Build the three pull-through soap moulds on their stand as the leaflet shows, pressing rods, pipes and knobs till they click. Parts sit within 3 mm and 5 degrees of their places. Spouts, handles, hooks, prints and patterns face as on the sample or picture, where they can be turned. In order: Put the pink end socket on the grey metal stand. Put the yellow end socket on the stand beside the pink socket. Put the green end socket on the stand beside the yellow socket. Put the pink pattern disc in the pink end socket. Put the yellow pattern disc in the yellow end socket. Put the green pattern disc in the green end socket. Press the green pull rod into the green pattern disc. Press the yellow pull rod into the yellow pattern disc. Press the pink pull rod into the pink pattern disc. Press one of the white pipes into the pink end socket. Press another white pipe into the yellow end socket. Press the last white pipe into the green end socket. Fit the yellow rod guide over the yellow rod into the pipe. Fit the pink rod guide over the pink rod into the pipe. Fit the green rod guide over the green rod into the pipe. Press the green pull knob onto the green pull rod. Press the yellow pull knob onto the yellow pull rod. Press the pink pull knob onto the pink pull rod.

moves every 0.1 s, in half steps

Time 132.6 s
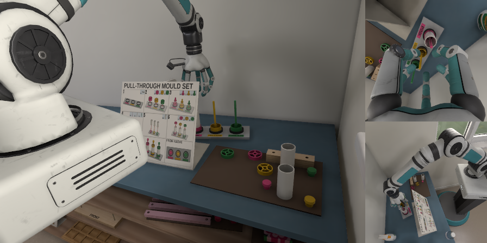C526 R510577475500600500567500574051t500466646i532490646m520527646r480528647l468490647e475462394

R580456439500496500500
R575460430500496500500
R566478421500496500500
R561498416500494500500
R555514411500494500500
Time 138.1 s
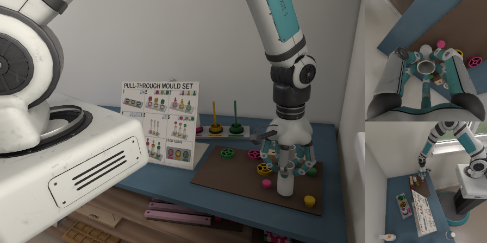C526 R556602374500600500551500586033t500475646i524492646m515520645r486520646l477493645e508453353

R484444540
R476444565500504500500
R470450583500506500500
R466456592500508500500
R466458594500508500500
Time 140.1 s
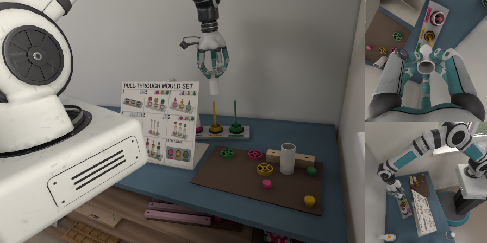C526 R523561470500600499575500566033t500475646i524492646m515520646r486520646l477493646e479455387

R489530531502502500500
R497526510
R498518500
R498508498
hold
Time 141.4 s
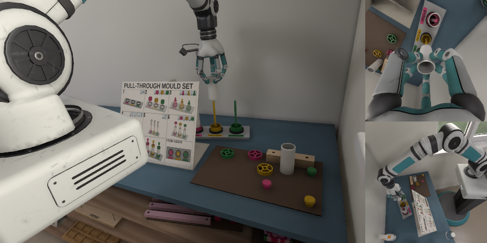C526 R522567473500600500575500566033t500475646i524492646m514520646r486520646l477492646e479460391

hold
R498498498
R498502498
R500522498
R500544498
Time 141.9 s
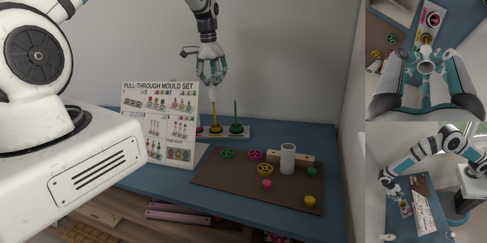C526 R522571473500600500575500566033t500475646i524492646m514520646r486520646l477492646e480461391

R500566498
R500578498
R501584496i483504491m491486492
R501580496
R498566498
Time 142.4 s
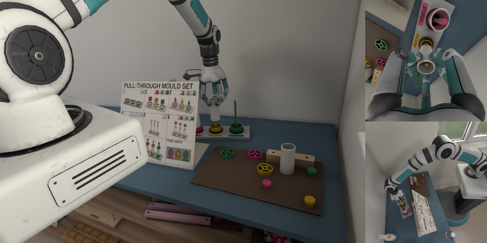C526 R522592473500600500575500566033t500475646i524492646m515520646r486520646l476492646e483472397

R498550498
R500532498
R501518496
R500506498
hold
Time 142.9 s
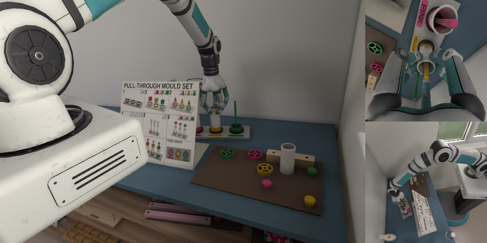C526 R522599473500600500575500566033t500475646i524492646m515520646r486520646l476492646e484477399

hold
hold
R501508496
R501518496
R499522496
R499520496
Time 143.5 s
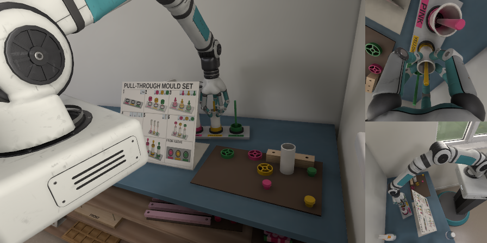C526 R522603473500600500575500566033t500475646i524492646m515520645r486520646l476492646e484479400

R497522493
R497530493
R497532493i484505492m490487492l515505492
R497534493
hold
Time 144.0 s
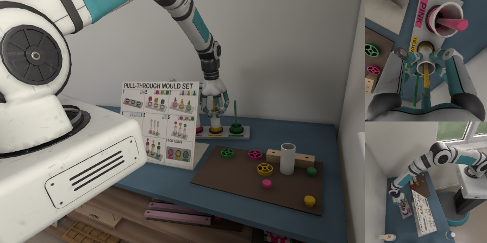C526 R522603473501600501575499566033t500475645i523492645m514520645r486520645l476493645e484480400

R497530492
R499514494
R499496496
R498494498
hold
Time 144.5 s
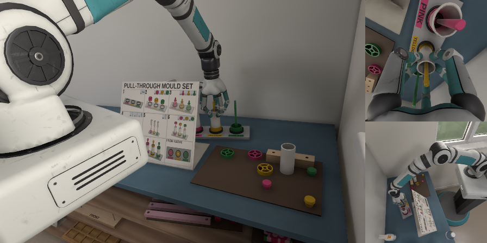C526 R522603473500600500575500566033t500475645i524492645m514520645r486520645l476492645e484480400

hold
R501498496t500509497i488504495m493490495r508490495l512504495
Rt500503499i496501499m497496499r503496499l504501499
Rt500499500i500499500m500500499r500500499l499500500
Rm500500499r500500499
Rt500499499i500500499m500500499r500500499
Ri501500500m500501500r500501500l499500500
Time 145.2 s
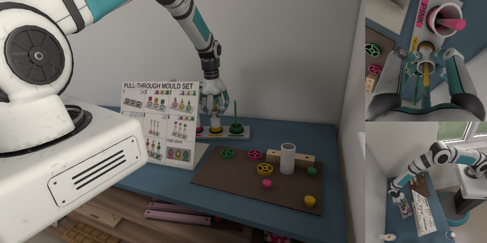C526 R522603473500600500575500566037t500473646i526492646m515521645r485521645l475492646e484479400

Rt500497500i503499500m502502500r498502500l497499500
R500494498t500494500i506498500m504505500r496506500l494498500
R500478498t500495501m504505501r496505501
R500458498i504499501r497504501l496499501
R498432498t500498501l498499501
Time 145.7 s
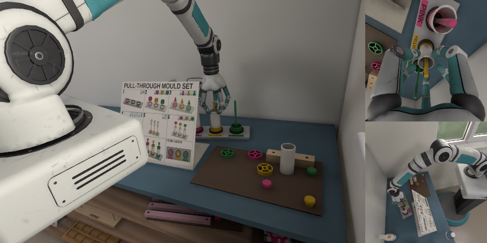C526 R522597473500600500575500566050t500467646i531490646m519527646r481527646l469490646e484476399

R501414494
R509410481500496500500
R521422465500494500500
R537450439500488502500
R548476418500480502500
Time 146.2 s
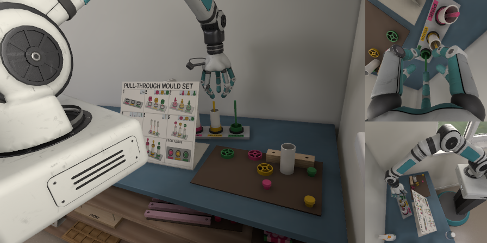C526 R528578463500600501570500571051t500466647i532490647m520527646r480527646l468490646e483462390

R554490409500474500500
R556494409498472500500
R554506409498470500500
R553520411500468500500
R554526409500468500500
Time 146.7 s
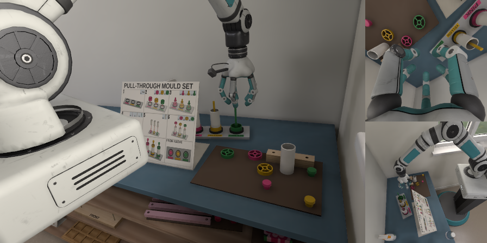C526 R543581439499600501548500588051t500466647i532490647m520527646r480527646l468490646e490454379

R556526409500466500500
R553526411498466498500
R553526411498468498500
R551526410500470500500
R553526413500472500500
